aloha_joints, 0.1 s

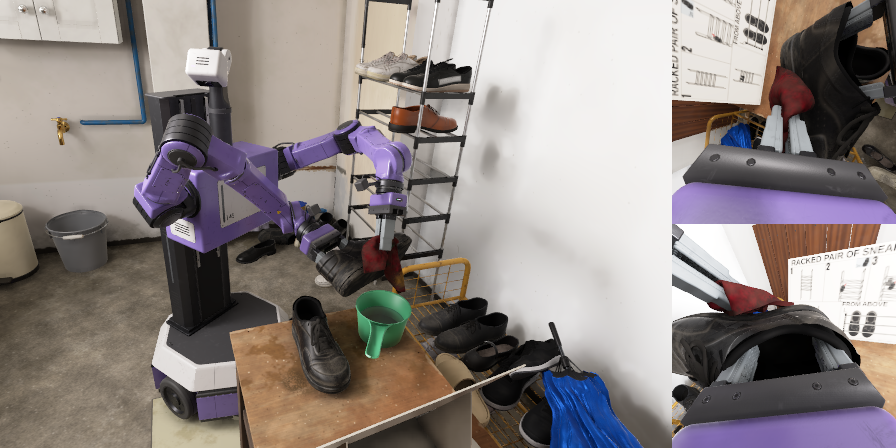R joints 141 13 43 125 -112 -85 -19, 546 -84 762, 95 -11 -28, -13 -99 -4, 75. L joints 119 13 70 64 109 76 -100, 609 -34 816, 21 -44 -87, -78 46 -42, 11. Torso joints 419. Base. Camera 951 -834 1277, -46 77 -43, 84 54 6
[2.073, 0.222, 1.230, 1.114, 1.899, 1.331, -1.752, 0.12, 2.458, 0.228, 0.752, 2.185, -1.958, -1.488, -0.340, 0.79, 0.419, 0.000, 0.000, 0.000]

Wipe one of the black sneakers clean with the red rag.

[2.099, 0.375, 1.179, 1.165, 1.911, 1.388, -1.892, 0.07, 2.457, 0.218, 0.746, 2.187, -1.961, -1.529, -0.281, 1.00, 0.420, 0.000, 0.000, 0.000]
